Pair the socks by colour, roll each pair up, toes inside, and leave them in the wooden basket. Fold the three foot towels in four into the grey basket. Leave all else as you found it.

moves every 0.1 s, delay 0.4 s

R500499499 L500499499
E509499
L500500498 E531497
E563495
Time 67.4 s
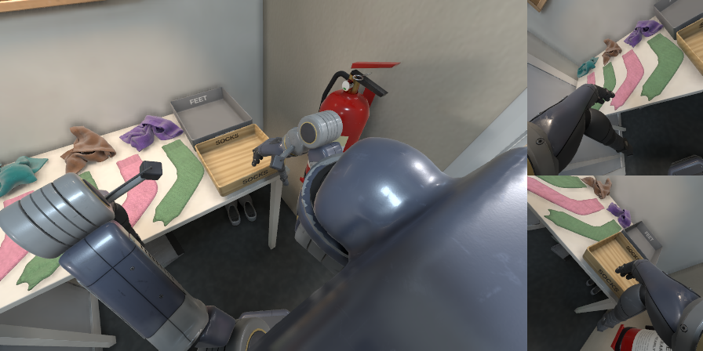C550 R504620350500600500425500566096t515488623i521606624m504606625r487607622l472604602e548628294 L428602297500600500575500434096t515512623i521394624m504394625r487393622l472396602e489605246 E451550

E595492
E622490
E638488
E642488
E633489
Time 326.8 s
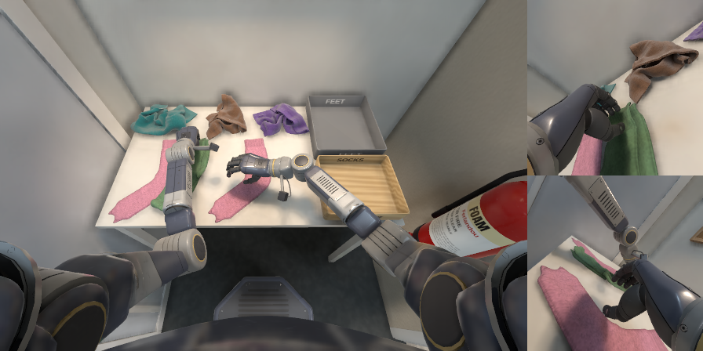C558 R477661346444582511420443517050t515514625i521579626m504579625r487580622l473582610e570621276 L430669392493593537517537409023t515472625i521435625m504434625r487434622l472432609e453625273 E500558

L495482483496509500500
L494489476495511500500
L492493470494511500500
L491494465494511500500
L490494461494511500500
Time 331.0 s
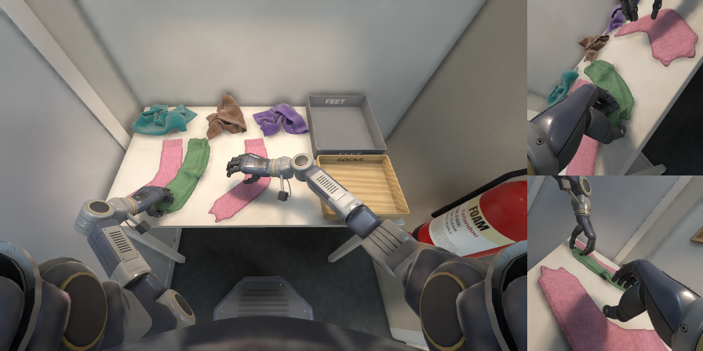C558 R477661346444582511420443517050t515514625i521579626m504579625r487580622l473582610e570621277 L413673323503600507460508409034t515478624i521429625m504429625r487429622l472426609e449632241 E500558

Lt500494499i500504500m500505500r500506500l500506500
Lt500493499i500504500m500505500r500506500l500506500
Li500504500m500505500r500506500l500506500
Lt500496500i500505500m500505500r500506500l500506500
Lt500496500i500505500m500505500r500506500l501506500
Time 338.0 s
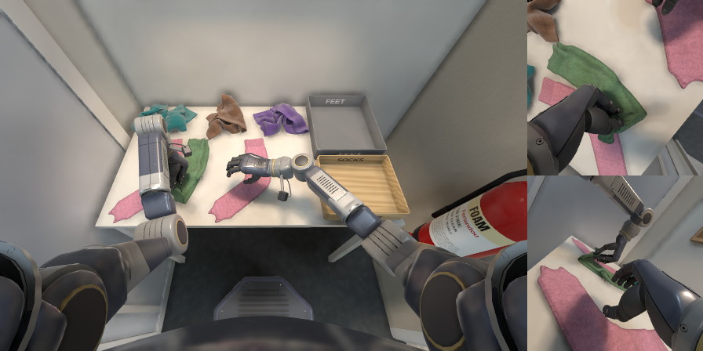C558 R477661346444582511420443517050t515514625i521579626m504579625r487580622l473582610e570621276 L421666341474576441469436430000t515464626i522449626m504450626r487453621l472451610e442620281 E500558

L501502501
hold
hold
hold
hold
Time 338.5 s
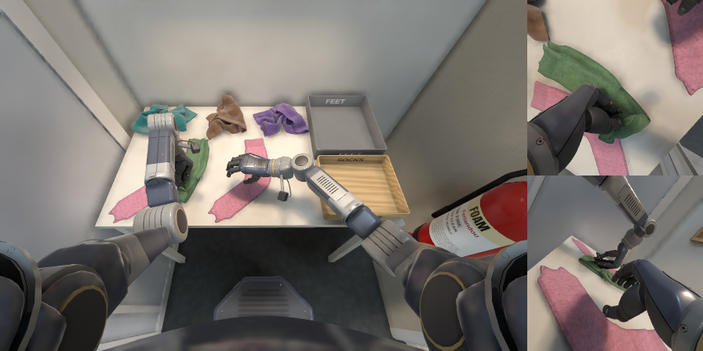C558 R477661346444582511420443517050t515514625i521579626m504579625r487580622l473582610e570621276 L423669345472572436471430434000t515464626i522449626m504450626r487453621l472451610e442617287 E500558

L501499500
L501498501501500500500
L502497503502500499500
L503497503502500499500
L503497504
L503498504501500500500
L503500504
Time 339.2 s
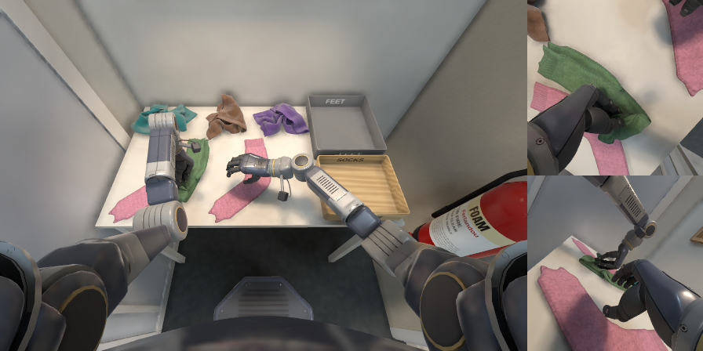C558 R477661346444582511420443517050t515514625i521579626m504579625r487580622l473582610e570621276 L423669346472572436471431434000t515464626i522449626m504450626r487453621l472451610e442616287 E500558

L502502504
L502501503
L501501502
hold
hold
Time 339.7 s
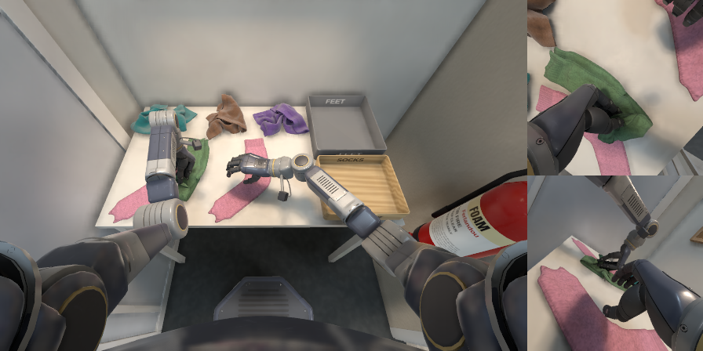C558 R477660346444582511420443517050t515514625i521579626m504579625r487580622l473582610e570621276 L424669348473574438471432433000t515464626i522449626m504450626r487453621l472451610e443615288 E500558

hold
L501499499501500499500t501480493i498509496m500505497r500498501l500499500
L501498499t501490496i499501499m500498499r500492501l500495500
Lt500501498i499490501m500490500r500490500l499488500
L500498498501500500500t500505499i500488501m501489500r500487500l500487500
L500498498t500507499i500489499m501490499r501492500l500492500
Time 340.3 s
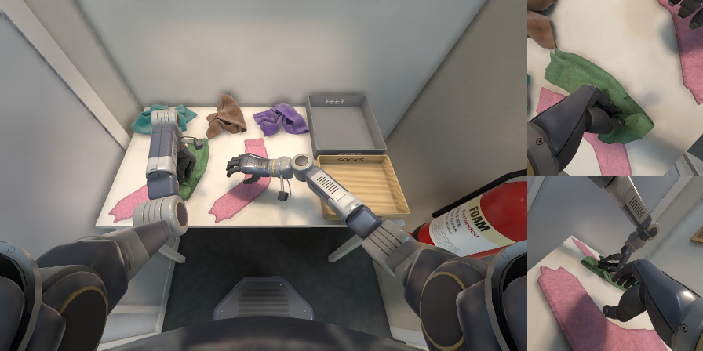C558 R477660346444582511420443517050t515514625i521579626m504579625r487580622l473582610e570621276 L425670350473574438471432432000t515464626i522449626m504450626r487453621l472451610e443614290 E500558

L500498499t500505500i500497498m500495499r500494500l501495500
Lt500502500m500499500
hold
hold
hold
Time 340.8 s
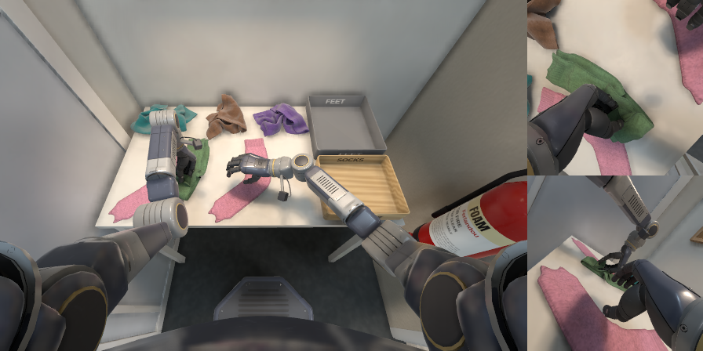C558 R477661346444582511420443517050t515514625i521579626m504579625r487580622l473582610e570621276 L425669349473575439470434431014t515467624i521437627m504439625r487439622l472438610e443615289 E500558

L502496502502500499500t500507500i500493501m500493500r500493500l500492500
L504493506504500498500
L505491508506500498500
L504489507508500497500
L503487504510500495500
L501485501512500494500
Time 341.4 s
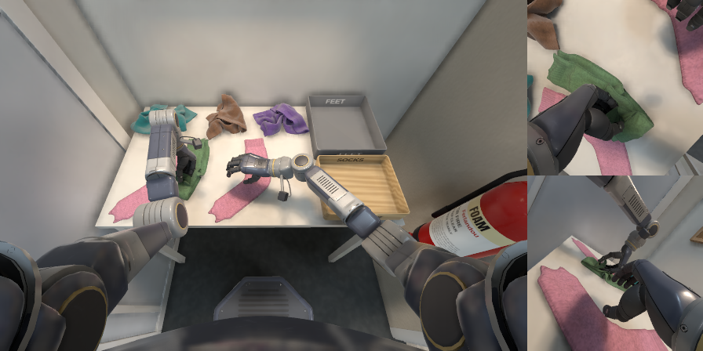C558 R477661346444582511420443517050t515514625i521579626m504579625r487580622l473582610e570621276 L425668350474576440470435431019t515471624i521436625m504436625r487435622l473434610e443615289 E500558

L500485499513500494500
L500487498513500494500
L499491496513500494500
L498494494513500494500
L496495491513500494500
